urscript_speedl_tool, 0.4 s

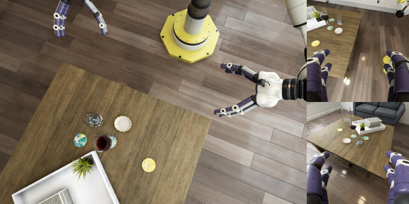R -384 808 557, 4 59 -81, -99 -7 -9, 202, tips 29 -117 235, 29 116 235, -29 116 235, -29 -116 235. L 346 816 233, -71 68 18, 20 -5 98, 202, tips 29 117 235, 29 -117 234, -29 -117 234, -29 117 234. Camera 1592, -1 98 21, 100 1 0

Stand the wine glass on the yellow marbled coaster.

speedl(in_tool([-0.088, -0.007, 0.067, 0.01, -0.01, 0.01]), a=5) # right
rq_move(0) # right
set_thumb([0.000, 0.000, 0.000]) # right
set_index([0.000, 0.000, 0.000]) # right
set_middle([0.000, 0.000, 0.000]) # right
set_ring([0.000, 0.000, 0.000]) # right
speedl(in_tool([-0.083, -0.006, 0.076, -0.01, 0.00, -0.02]), a=5) # left
rq_move(0) # left
set_thumb([0.000, 0.000, 0.000]) # left
set_index([0.000, 0.000, 0.000]) # left
set_middle([0.000, 0.000, 0.000]) # left
set_ring([0.000, 0.000, 0.000]) # left
